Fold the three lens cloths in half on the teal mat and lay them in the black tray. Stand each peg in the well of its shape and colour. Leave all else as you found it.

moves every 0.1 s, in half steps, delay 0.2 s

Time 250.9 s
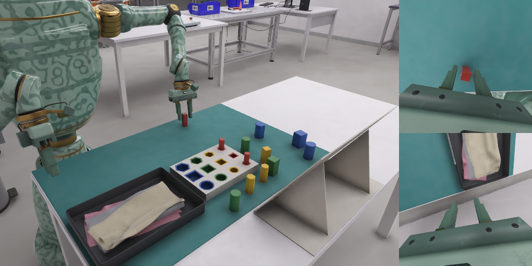C529 R410614408523594474562466429039e339605427 L488641541510598482411500453023e470546609

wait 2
L500484500
L501468497
L507448490500498500500
L513434479
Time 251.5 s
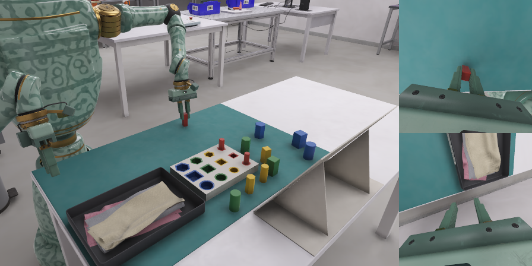C529 R410614408523594474562466429039e339605427 L488640541510598482411500453017e470546609

L519430470500496500500
L526434460500494500500
L535456445500494500500
L543480433501494502500
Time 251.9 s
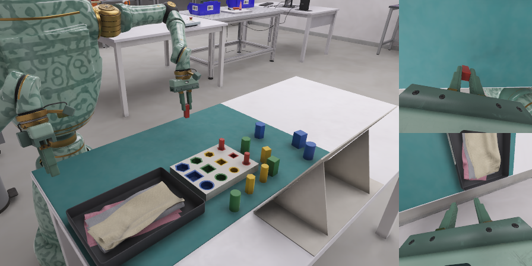C529 R410614408523594474562466430039e339605427 L491627537510598482412500452017e468545611

L548494426500492500500
L550498425499492498500
L548498426499494498500e546504430
L548498426499494498500
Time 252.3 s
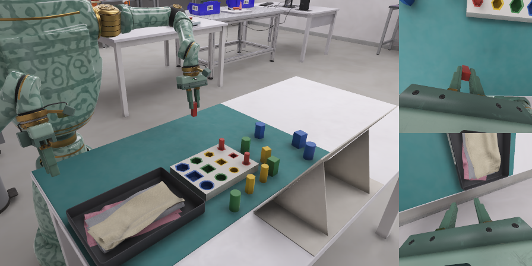C529 R410614408523594474562466429039e339605427 L500621524510598483415500447017e478547600

L552496425499492498500
L550500425500492500500
L550500425499492498500
L548500424499494498500
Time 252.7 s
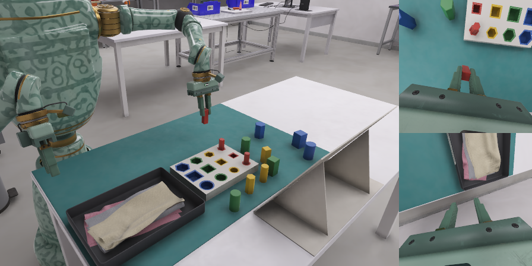C529 R410614408523594474562466430039e339605427 L510621508511598483418500443017e487548584

L548498424499494498500
L548500426499492498500
L549506428499492498500
L545516434499494498500
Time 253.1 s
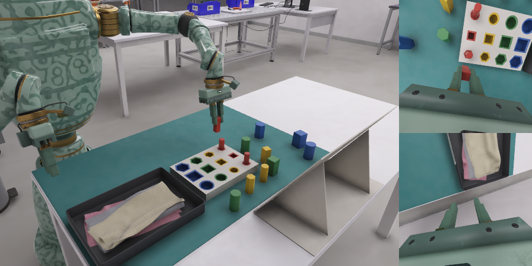C529 R410614408523594474562466430039e339605427 L521621492512598484421500439017e492550566

L538532446499496498500
L530544459498496496500
L519542474e493520455
L510532489
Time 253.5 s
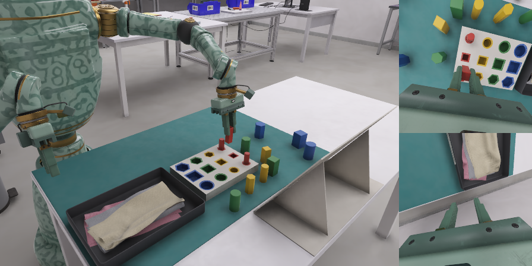C529 R410614408523594474562466429039e339605427 L531625477512598485423500436017e492554548

L504516498
L501506502500500500500
hold
hold
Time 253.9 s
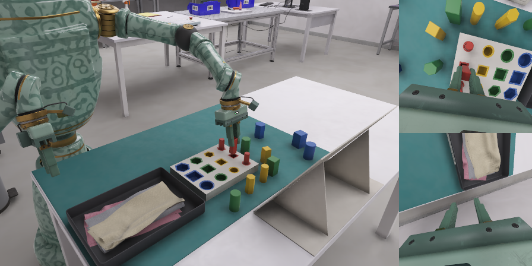C529 R410614408523594474562466430039e339605427 L533632473514598484424500435017e491557542

L503504501
L503508503
L503508503
L501508502
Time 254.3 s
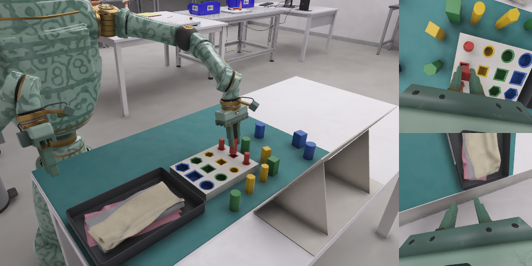C529 R410614408523594474562466429039e339605427 L534632474513598485424500435017e491557541

L498508501
L498508501
L500506500
L500506500
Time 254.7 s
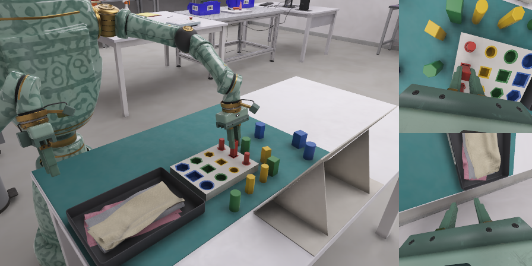C529 R410614408523594474562466429039e339605427 L534634474513598485424500435017e491558541

hold
hold
hold
L500504500
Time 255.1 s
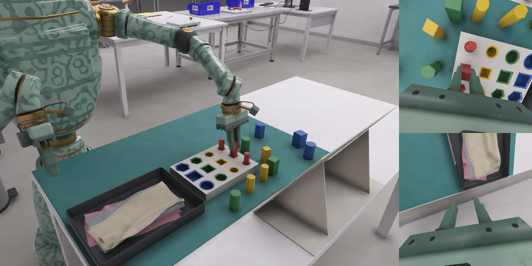C529 R410614408523594474562466429039e339605427 L534636474513598484424500435017e490559540

L500512500
L498516501
L499514503
L499512503
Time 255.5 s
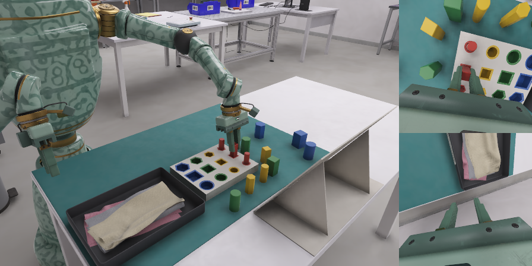C529 R410614408523594474562466429039e339605427 L534638474513598485424500435017e490560540

L500508500
hold
hold
L500506500500500500513
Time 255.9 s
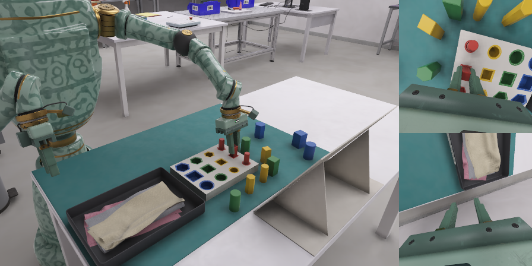C529 R410614408523594474562466430039e339605427 L534639474513598484424500435017e490561539

hold
L500502500
hold
hold
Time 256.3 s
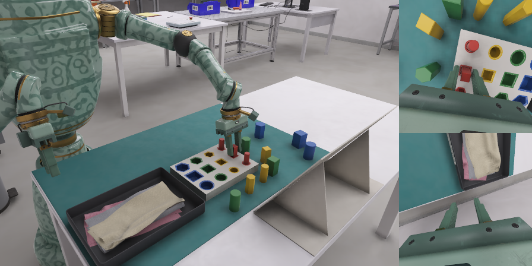C529 R410614408523594474562466429039e339605427 L534640474513598485424500435030e490562539

L500488500
L500478500
L498466501
L498456501500500500506
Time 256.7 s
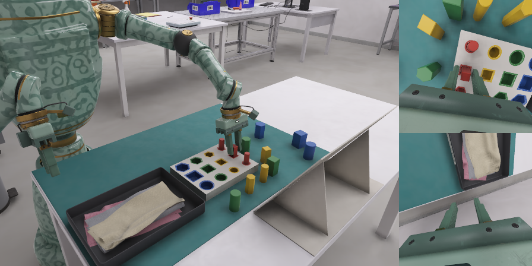C529 R410614408523594474562466429039e339605427 L534639474513598484424500435030e490561539

L499452503
L500454500500500500515
L500464500
L498472501
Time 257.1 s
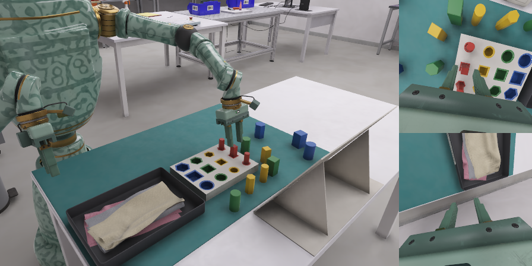C529 R410614408523594474562466429039e339605427 L534630474514598484424500435046e491557542

hold
L500494500
hold
hold
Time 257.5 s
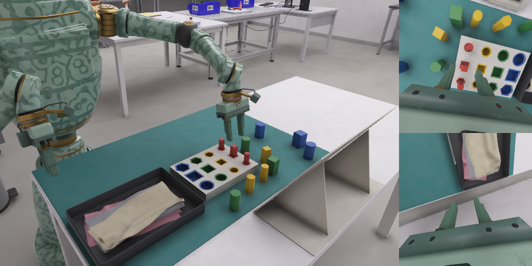C529 R410614408523594474562466429039e339605427 L534625474514598484424500435046e492554543

hold
B499505495
B499513487
B498523478
B497532470
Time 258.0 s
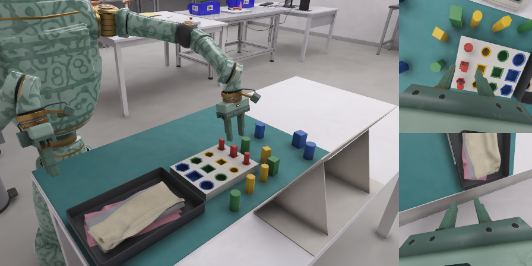C529 R409614408523594474562466429039e339605428 L534625473514598485424500435046e492554543

B497540463
B497546458
L501500502 B497550453
B497553451
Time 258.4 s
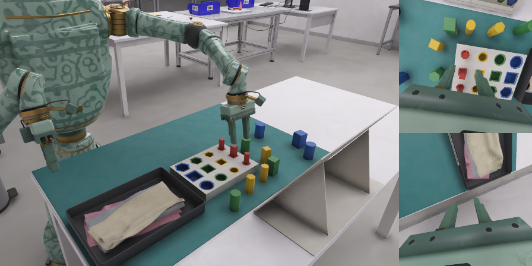C529 R408614413520594472556466424039e340605439 L538625468512598483419500442046e502554541

B496553451
B496551452
B497547456
B497541462
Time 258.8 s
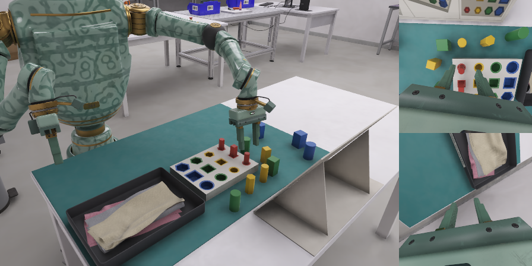C529 R408614422516594470544466417039e343605457 L544625458510598482411500454046e518554535

B497534468
B498526476
B499516485
B499507494
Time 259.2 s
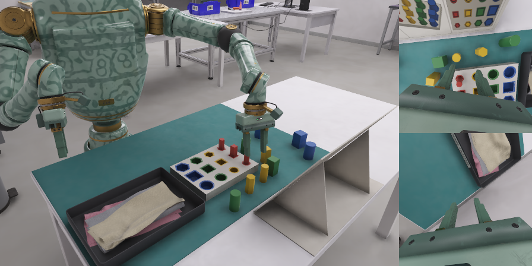C529 R408614430513594468534466413039e348605472 L547625449507598481407500464046e531554529

hold
hold
hold
L500500500
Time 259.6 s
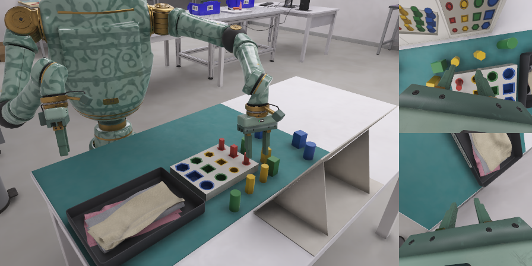C529 R408614431512594468532466412039e349605475 L548625447507598481406500467046e534554527

L498500496497496499500
L496502491497492497500
L493504484495488498500
L490506476492484497500
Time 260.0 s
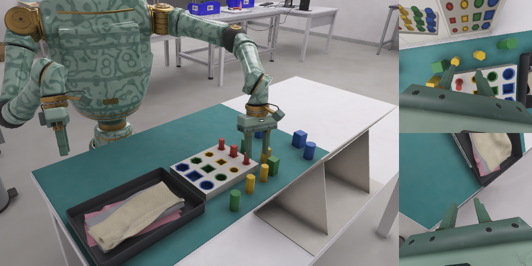C529 R408614431512594468532466412039e349605475 L548625447507598480406500466046e534555527

L491508474491480495500
L491508474491478495500
L490508472490478493500
L490508472490480493500
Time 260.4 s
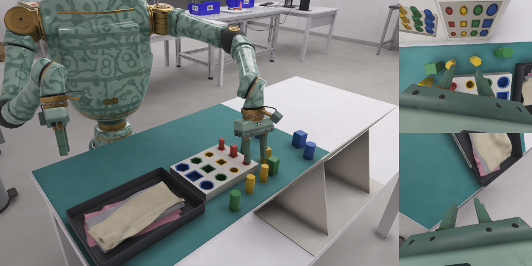C529 R408614431512594468532466412039e349605475 L546627442512596477411501455046e532555525

L491508474491482495500
L492506477491482495500
L495504483492486497500
L495502489495492498500
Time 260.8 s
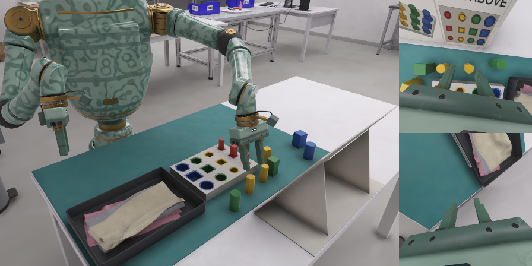C529 R408614431512594468532466412039e349605475 L544629436520594473418501442046e529557520

L498500496497496499500
hold
hold
hold
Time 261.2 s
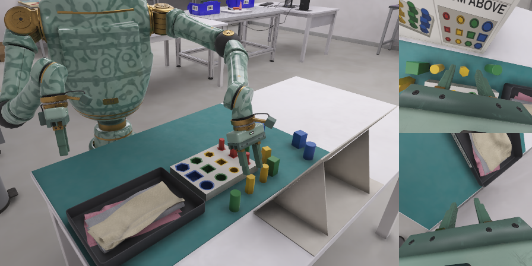C529 R408614431512594468532466412039e349605475 L543630433524593471423500436046e527557518

L500508500500502500500
L500516500500504500500
L499526498500506500500
L499530498
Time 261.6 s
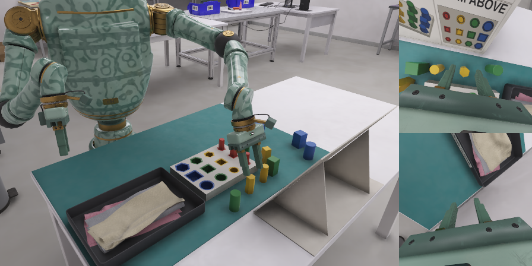C529 R408614431512594468532466412039e349605475 L544631433524593471422500437046e527558518

L500534500500502500500
L500534500
L500526500
L498518501
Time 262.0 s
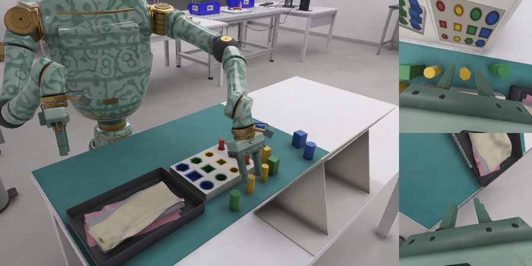C529 R408614431512594468532466412039e349605475 L544638433523593470421500439046e525561517

hold
hold
hold
L501500502500500500460
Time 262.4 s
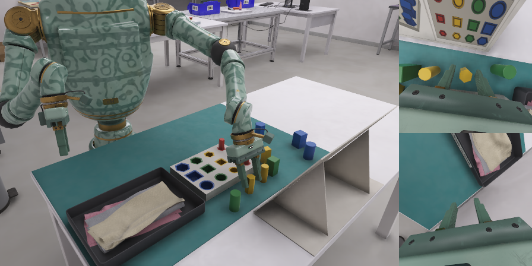C529 R408614431512594468532466412039e349605475 L543641433523593470421500439046e524564516

L500500500500500500460
L500498500500500500465
hold
hold
hold
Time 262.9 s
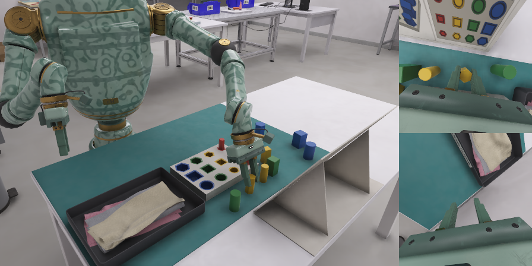C529 R408614431512594468532466412039e349605475 L544641433523593470421500439023e523564516

L499484503
L496470506500502500500
L488456518500506500500e528466525
L477450532500510500500
L464458548500516500500
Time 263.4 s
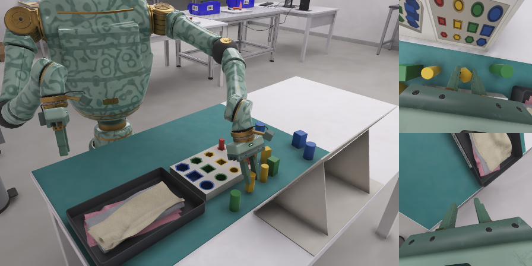C529 R408614431512594468532466412039e349605475 L543638433523593470420500439023e525562518

L455474561501522502500
L449486568503524501500
L446494572503526501500
L445496574501526502500
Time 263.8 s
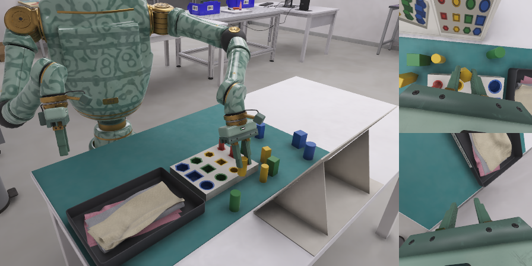C529 R408614431512594468532466412039e349605476 L536630443520592467414500449023e534556528

L445498574501526502500
L447498573500524500500
L446500572502524499500
L451506567503520501500e511494541
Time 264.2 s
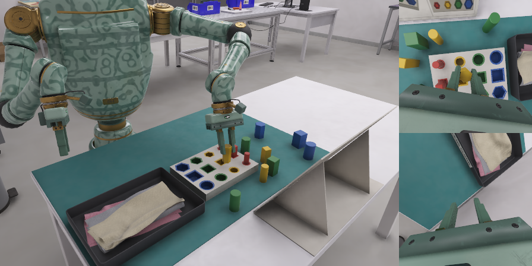C529 R408614431512594468532466412039e349605476 L525629458513592464406500465023e540554542

L458510558501514502500
L470514541500508500500
L482514523500504500500
L493508510
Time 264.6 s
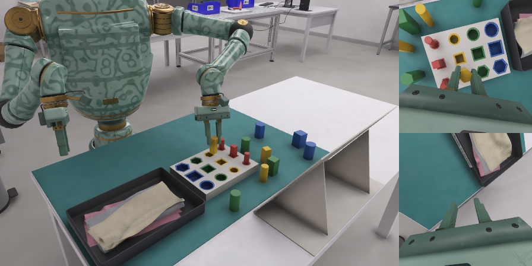C529 R408614432512594468532466412039e349606475 L515630471508593463402500479023e542553551

hold
hold
hold
hold
hold
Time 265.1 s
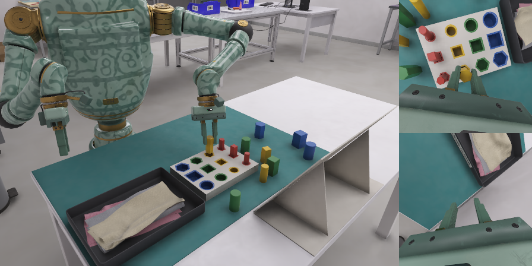C529 R408614431512594468532466412039e349605475 L513631474507593463402500481023e543554553

L500500500
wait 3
L500504500500502500500
L498506501
L498508501500502500500
L498508501
L500508500
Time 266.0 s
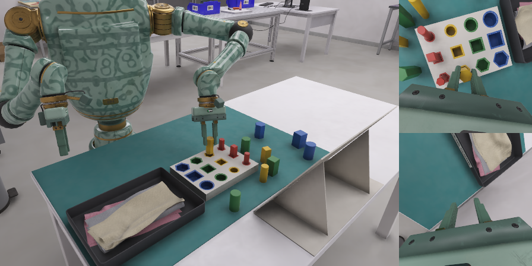C529 R408614431512594468532466412039e349605475 L513632474507593463402500482023e543555553

L500508500
L500508500
L500506500
hold
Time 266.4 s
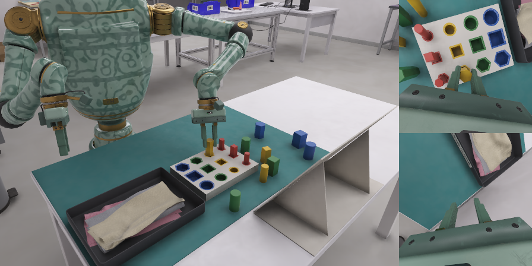C529 R408614431512594468532466412039e349605475 L513635474507593463402500482023e542556552

hold
hold
L499506503
L499512503
L500516500
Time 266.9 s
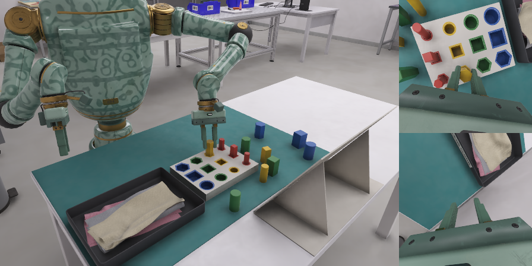C529 R408614431512594468532466412039e349605475 L513635474507593463402500482023e542556552

L500514500
L500510500
L498506501
L499504503
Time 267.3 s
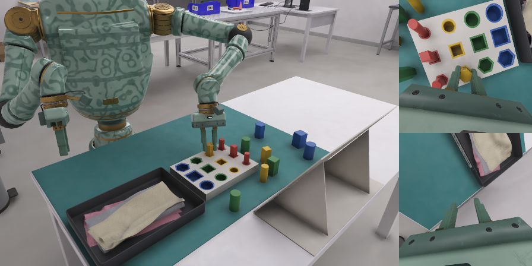C529 R408614431512594468532466412039e349605475 L513639474507593463402500482023e542557551

hold
hold
L498504501503500501513
hold
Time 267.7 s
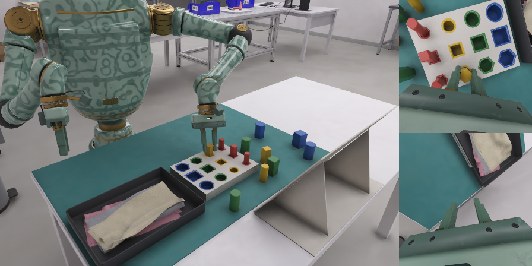C529 R408614431512594468532466412039e349605475 L513639474507592462402500482023e542558551

L500504500500500500500
hold
L499498503
hold
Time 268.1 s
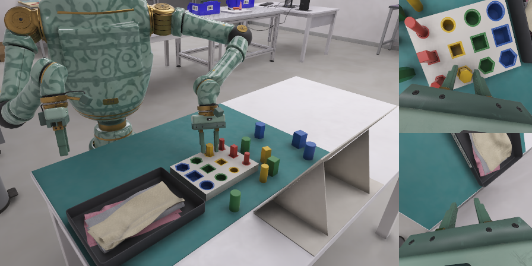C529 R408614431512594468532466412039e349605475 L513640474507593463402500482036e542558551

hold
hold
L500488500
L500478500
L500466500
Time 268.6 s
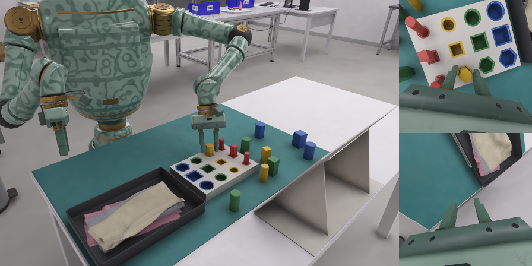C529 R408614431512594468532466412039e349605475 L513640474507593463402500482036e542558551

L500460500
L501458497
L503462488500498500505
L510472458500494500500
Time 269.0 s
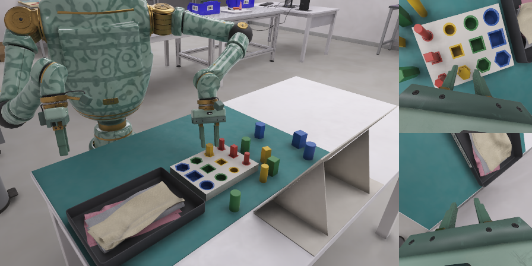C529 R408614431512594468532466412039e349605475 L513633474507593463402500482036e542555552

L518484431497490499507e490490448
L522494416497488499500
L526498414495488498503
L526500414495486498500
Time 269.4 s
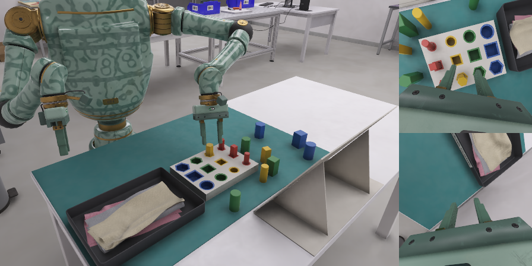C529 R408614432512594468532466412039e349605475 L515628466508592463402500478043e542553547

L525500413495486498500
L523500413495488498500
L523502413495488498505
L524502415495486498500
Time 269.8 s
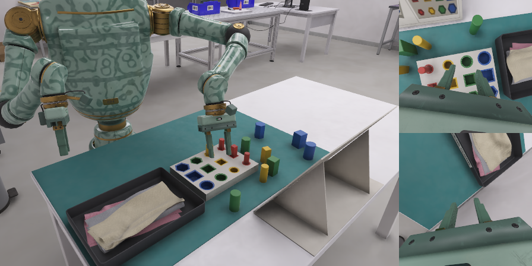C529 R408614432512594468532466412039e349605475 L520628447513591461405500469046e536555533

L525500413495486498500
L524502415495488498500
L524504420497490497500
L518504437497492497500
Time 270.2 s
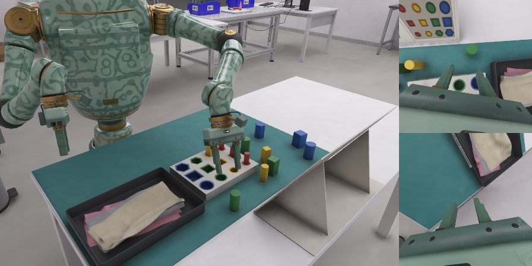C529 R408614431512594468532466412039e349605475 L526628429517590460408500460051e527558519

L511502456497494499500
L508502479497496499500
hold
hold
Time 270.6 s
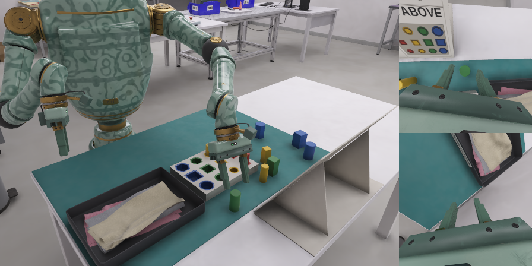C529 R408614431512594468532466412039e349605475 L530629415520590460411500454051e515561506

L500500500
hold
hold
L498506501
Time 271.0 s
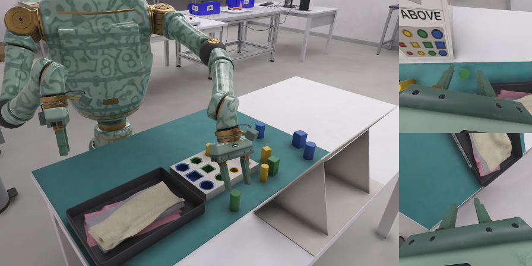C529 R408614431512594468532466412039e349605475 L530629414521589460411500454051e514562506

L498516501
L498526501
L499532503
L501536502
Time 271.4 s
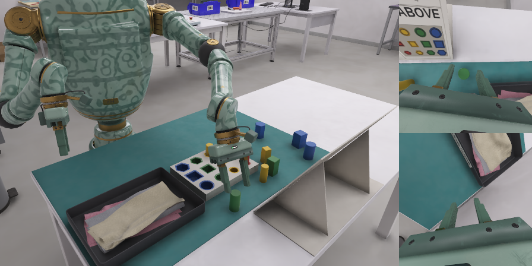C529 R408614431512594468532466412039e349605475 L530631414521589460411500454051e513563505

L500532500
L498526501
L498516501
L500508500
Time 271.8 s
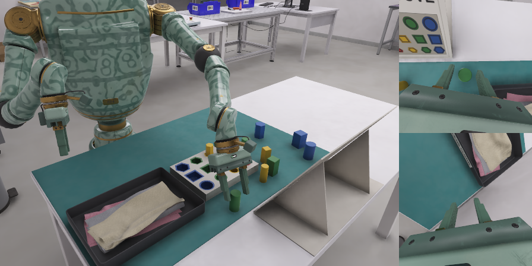C529 R408614431512594468532466412039e349605475 L530639414521589460411500454051e509567504

hold
hold
L499498503500500500460
L499498503500500500460
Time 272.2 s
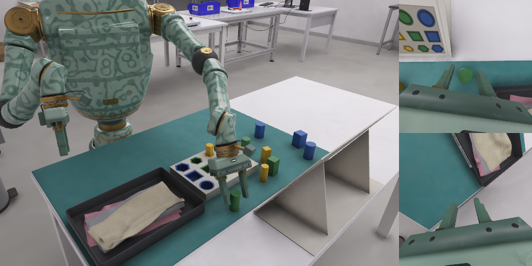C529 R408614431512594468532466412039e349605475 L530641414521589460411500454051e507568503

L500498500500500500466
L500500500
hold
hold
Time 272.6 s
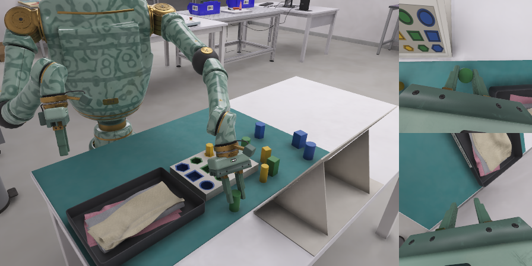C529 R408614431512594468532466412039e349605475 L530641414521589460411500454029e508568503

hold
hold
L499486503e509486500
L498472505
L496456517
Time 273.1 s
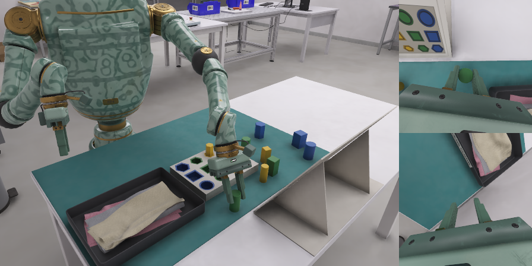C529 R408614431512594468532466412039e349605475 L530641414521589460411500454029e507568503

L492452532500496500500
L489456551500492500500
L482466564500488500500
L480478574501484502500
